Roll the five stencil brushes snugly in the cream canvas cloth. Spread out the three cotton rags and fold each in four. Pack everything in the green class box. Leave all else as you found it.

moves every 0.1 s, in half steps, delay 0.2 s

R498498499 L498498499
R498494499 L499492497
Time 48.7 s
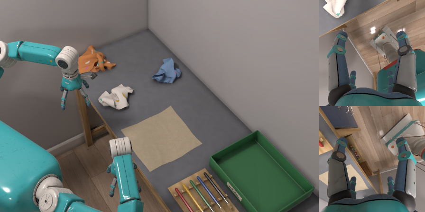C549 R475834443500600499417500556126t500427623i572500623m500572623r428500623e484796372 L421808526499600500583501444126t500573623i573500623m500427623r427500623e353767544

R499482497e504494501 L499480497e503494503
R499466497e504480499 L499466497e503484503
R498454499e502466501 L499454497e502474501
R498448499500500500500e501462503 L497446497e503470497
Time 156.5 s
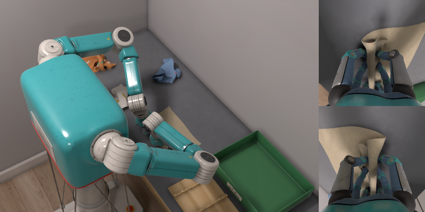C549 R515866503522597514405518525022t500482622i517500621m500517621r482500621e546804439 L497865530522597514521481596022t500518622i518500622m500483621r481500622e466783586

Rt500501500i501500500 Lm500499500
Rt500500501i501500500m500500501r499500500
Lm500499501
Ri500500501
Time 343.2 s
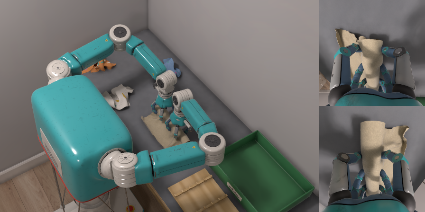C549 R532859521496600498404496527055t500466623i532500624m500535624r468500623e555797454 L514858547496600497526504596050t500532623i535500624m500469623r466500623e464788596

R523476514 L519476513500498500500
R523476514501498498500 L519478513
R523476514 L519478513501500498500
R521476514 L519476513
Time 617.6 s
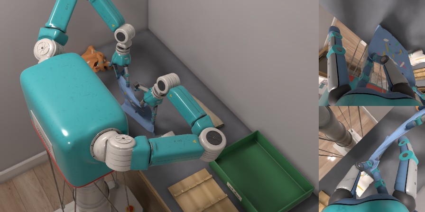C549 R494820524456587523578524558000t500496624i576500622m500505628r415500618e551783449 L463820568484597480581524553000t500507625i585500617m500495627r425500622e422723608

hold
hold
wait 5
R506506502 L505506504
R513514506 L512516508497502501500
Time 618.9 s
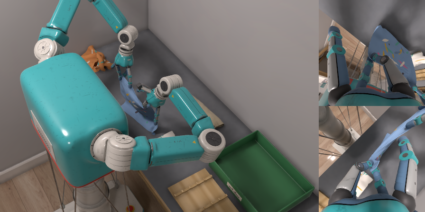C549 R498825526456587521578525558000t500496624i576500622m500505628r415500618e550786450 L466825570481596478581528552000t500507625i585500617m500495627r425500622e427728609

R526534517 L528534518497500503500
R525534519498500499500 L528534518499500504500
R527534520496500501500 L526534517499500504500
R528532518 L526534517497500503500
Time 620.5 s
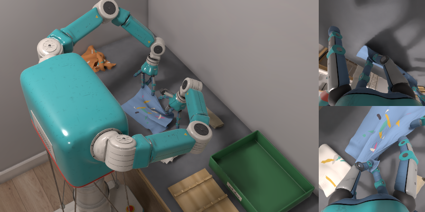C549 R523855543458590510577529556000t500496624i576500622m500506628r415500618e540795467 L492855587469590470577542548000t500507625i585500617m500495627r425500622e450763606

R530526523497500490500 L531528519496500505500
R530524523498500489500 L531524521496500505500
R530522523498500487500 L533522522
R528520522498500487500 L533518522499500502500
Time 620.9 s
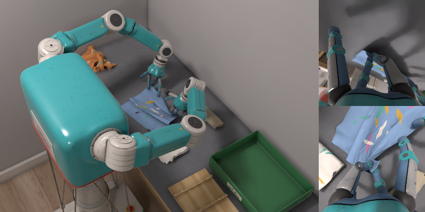C549 R529860547463593507578527556000t500496624i576500622m500506628r415500618e536795473 L498861591465588468575546547000t500507625i585500617m500495627r425500622e455772601

R524514517498500489500 L526512517
R517508512499500491500 L517508512
R509502505
hold
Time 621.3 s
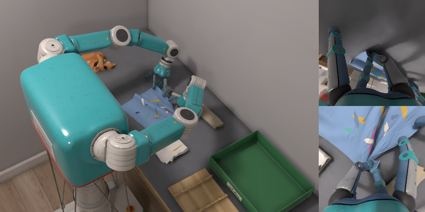C549 R536864551471596506580521556000t500496624i576500622m500506628r415500618e530794481 L504865595464587467574548546000t500507625i585500617m500495627r425500622e461785591

hold
hold
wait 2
L506498502504500495500
L513498506507500492500
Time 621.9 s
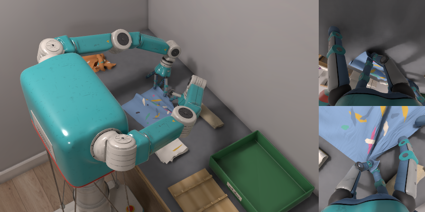C549 R536865551472596506581520556000t500496624i576500622m500506628r415500618e528794483 L505865595464587467574548547000t500507625i585500617m500495627r425500622e463787589

L514498507510500491500
L514500507510500489500
L514500507508500488500
L513500506508500490500
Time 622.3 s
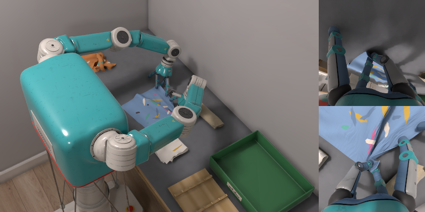C549 R536865551472596506581520556000t500496624i576500622m500506628r415500618e528794482 L508866597469591472577541549000t500507625i585500617m500495627r425500622e462785590

hold
L502498501
hold
hold
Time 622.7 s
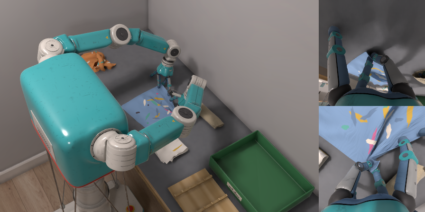C549 R536865551472596506581520556000t500496624i576500622m500506628r415500618e528794482 L510866598474594476579535550000t500507625i585500617m500495627r425500622e462783592

L498498499
Rt500518488m500466478 Lm500533478
Rt500509493i506500497m500478487r497500497 Lt500487491i503500498m500521487r494500497
Rt500493498i512500494m500500495r493500495 Lt500504496i505500496m500499495r486500492
Rt500484500i516500491m500513496r489500491 Lt500516499i510500492m500490495r484500490
Rt500482500i514500490m500521497r489500491 Lt500516499m500479497r489500493
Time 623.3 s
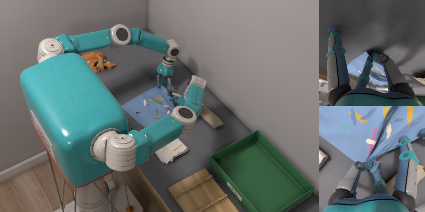C549 R536865551472596506581520556000t500496623i578500620m500505628r415500617e528794482 L510866598474594476579535550000t500507625i586500617m500495627r422500621e462783591

Rt500486500i509500492m500519497r493500494 Lt500512500i508500493m500480498r491500493
Rt500495500i506500495m500510499r495500495 Lt500505500i506500495m500489500r493500495
Rm500502500r497500497 Li503500497m500497500
Ri502500498r497500497 Li503500497
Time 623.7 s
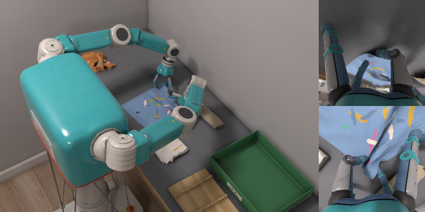C549 R536865551472596506581520556030t500478623i592500612m500521622r406500611e528794482 L510866598474594476579535550029t500521622i593500612m500479622r407500611e462783591

Rt500501500i502500498r498500498
Lt500502501
hold
Rr498500498
hold
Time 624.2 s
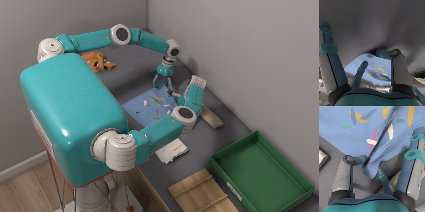C549 R536865551472596506581520556030t500478623i596500609m500522623r407500611e528794482 L510866598474594476579535550030t500521623i596500608m500478623r403500608e462783591

Rr498500498
Rr498500498
Rr498500498
R498494499r498500498
R498484499 L498496499
R497472501 Lt500503501
R497460501498504499500r496500497 L498494499
R497452501498508499500 L500492500t500502501
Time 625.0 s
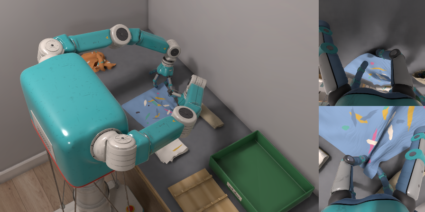C549 R536864551472596506581520556030t500478623i596500608m500522623r410500614e529793482 L510866598474594476579535550030t500522623i596500608m500478623r403500608e462783592

R498458499499516497500 L500490500t500501501
R497470497497526497500r497500497 L498490499t500498500
R499476496495532496500r497500497 L498488499
R499480496494534498500r497500497 L499488502t500498499
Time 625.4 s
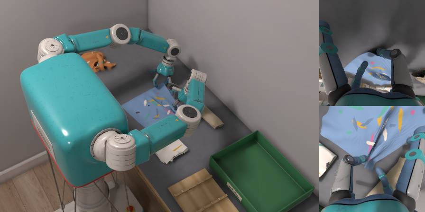C549 R536855552474596507586519548030t500478623i596500608m500522623r407500611e534789479 L510865598474594476579535550033t500524624i596500608m500478623r403500608e462782592

R499482496494536498500 L500488500
R500486494495536496500 L498488499
R498486495495534496500 L498488499
R498486495494534498500 L498486499
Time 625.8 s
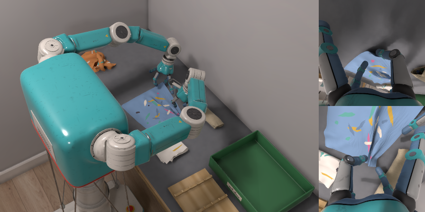C549 R536852551478597509595519526030t500478623i596500608m500522623r407500611e537787476 L510863599474594476579535550030t500522623i596500608m500478623r403500608e462781593

R499488496494534498500 L498486499
R499488496493534495500 L500484500
R499488496493534495500 L499484502503500499500
R498488495495536496500 L497484501
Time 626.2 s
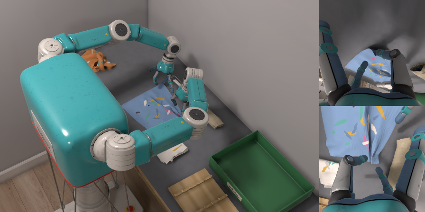C549 R536850550483598511598517500030t500478623i596500608m500522623r407500611e539785474 L510861599474594476579535550030t500521623i596500608m500478623r403500608e461778594

R498488495495536496500 L496484501501500498500
R499488496494534498500 L498482499501500496500
R499488496494534498500 L497480501503500497500
R499490496494534498500 L496482501505500498500e494468506
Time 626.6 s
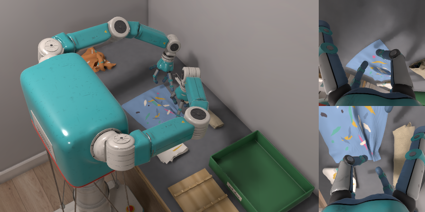C549 R536848550489599510596514474030t500478623i596500608m500522623r407500611e540783473 L510858599475594477579534551030t500521623i596500608m500478623r403500608e460775595

R499490496494536498500 L495482502506500496500
R499492496496536499500 L496482501506500496500
R499492497496534499500 L496482501504500495500
R501492498496534501500 L496484501505500493500
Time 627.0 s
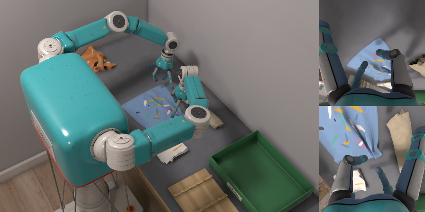C549 R537846549493599509586511449030t500478623i596500608m500522623r407500611e540782473 L509855600478595480580530552030t500521623i596500608m500478623r403500608e459769598

R501492498496534501500 L493484502506500494500
R499494497496536501500 L493486502506500496500
R499494497497536501500 L494486500506500496500
R501494498497534501500 L494486500506500494500
